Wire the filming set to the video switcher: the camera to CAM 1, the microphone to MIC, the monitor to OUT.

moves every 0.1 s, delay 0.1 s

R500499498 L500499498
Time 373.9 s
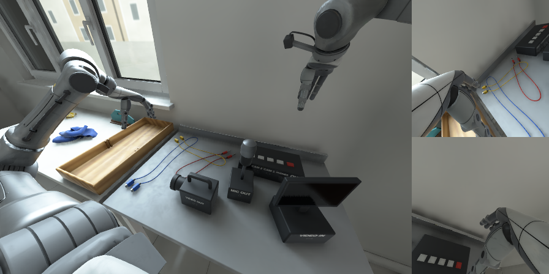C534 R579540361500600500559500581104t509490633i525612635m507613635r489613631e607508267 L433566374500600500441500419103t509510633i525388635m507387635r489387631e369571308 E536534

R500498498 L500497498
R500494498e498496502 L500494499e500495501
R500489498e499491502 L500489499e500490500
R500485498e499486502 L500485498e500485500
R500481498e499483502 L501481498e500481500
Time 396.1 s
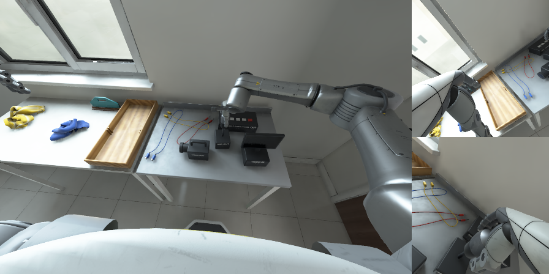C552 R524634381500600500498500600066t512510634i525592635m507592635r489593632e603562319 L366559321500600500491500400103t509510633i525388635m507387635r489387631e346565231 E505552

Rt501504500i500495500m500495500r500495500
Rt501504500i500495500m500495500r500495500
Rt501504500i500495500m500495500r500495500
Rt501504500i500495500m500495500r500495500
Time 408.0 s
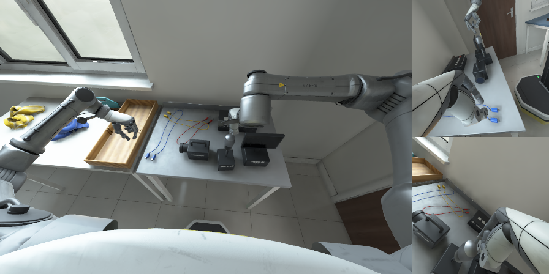C553 R527615344500600500498500600000t523548587i519551634m506547580r489544571e614550313 L408639353504597476402500481005t516465633i517434634m507453579r489457571e360589276 E505552

L520538510498518497500
L520536509497518497500
L518533508498517497500
L516529507498515497500
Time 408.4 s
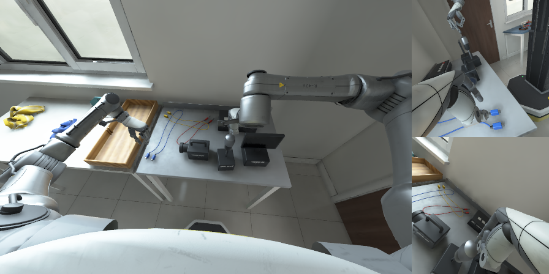C553 R527615344500600500498500600000t523548587i519551634m506547580r489544571e614550313 L416655357503596471400505507011t515469634i517430635m507453580r489456571e373599290 E505552

L513524505498512497500
L511518503499509498500
L508514502500507499500
L507510501500505500500
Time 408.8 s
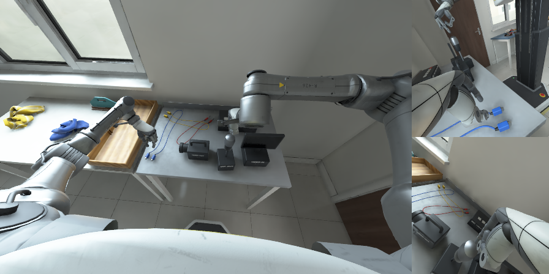C553 R527615344500600500498500600000t523548587i519551634m506547580r489544571e614550313 L421665359502595468403510523011t515469634i517430635m507453580r489456571e384603299 E505552

L505507500499504500500
L503502500500502500500
hold
hold
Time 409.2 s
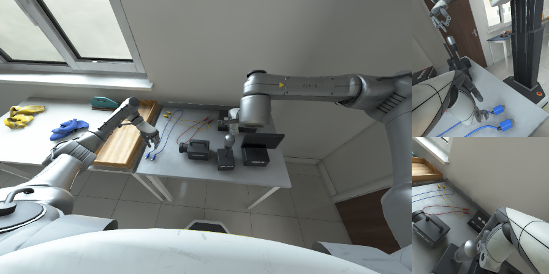C553 R527615344500600500498500600000t523548587i519551634m506547580r489544571e614550313 L422668359501595468404511527011t515469634i517430635m507453580r489456571e388604302 E505552

hold
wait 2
L501498498
L501498497
hold
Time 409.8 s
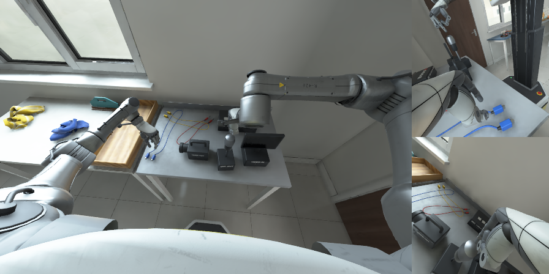C553 R527615344500600500498500600000t523548587i519551634m506547580r489544571e614550313 L422668359501595468404510527011t515469634i517430635m507453580r489456571e388604302 E505552

hold
hold
L500511489
L500523480
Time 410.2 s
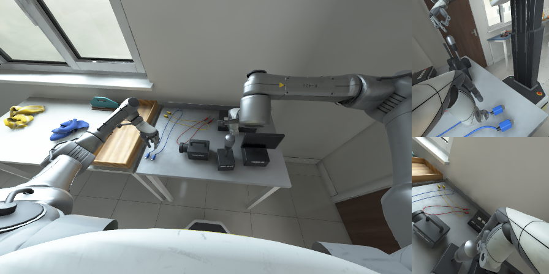C553 R527615344500600500498500600000t523548587i519551634m506547580r489544571e614550313 L422668359501595468404510527011t515469634i517430635m507453580r489456571e387604302 E505552

L500528479
L501524485
L501519491
L501513496
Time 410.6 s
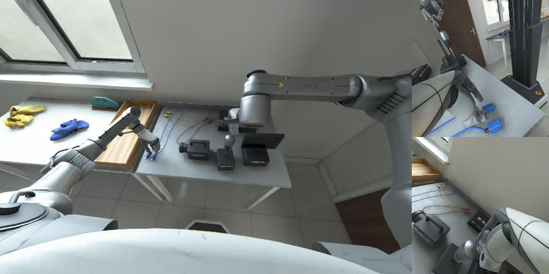C553 R527615344500600500498500600000t523548587i519551634m506547580r489544571e614550313 L422678352501595468404510527011t515469634i517430635m507453580r489456571e387608297 E505552

L501506498
hold
hold
Lt501498500i500502500
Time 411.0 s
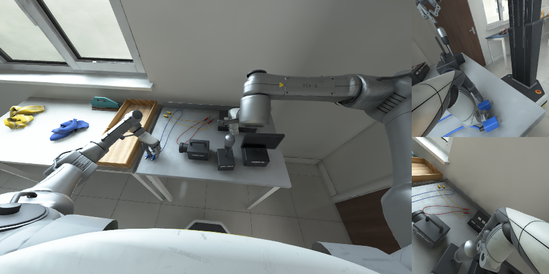C553 R527615344500600500498500600000t523548587i519551634m506547580r489544571e614550313 L422682351501595468404510527011t515469634i517430635m507453580r489456571e388610296 E505552

Lt501495500i500505500
Lt501495500i500505500
Lt501495500i501505500
L501499499t501496500i501505500
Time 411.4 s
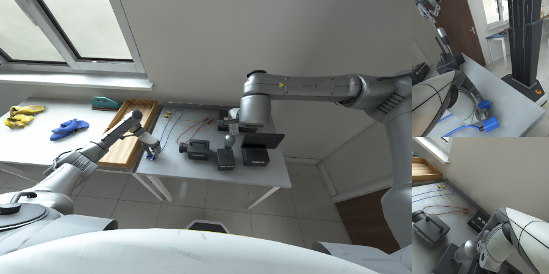C553 R527615344500600500498500600000t523548587i519551634m506547580r489544571e614550313 L422682351501595468404510527004t516465634i517435636m507453580r489456571e388610296 E505552

Lt501496500i501505500
Lt500495498i500506498
Lt502483494i503517493m500500497r500500497
Lt503472487i505527486
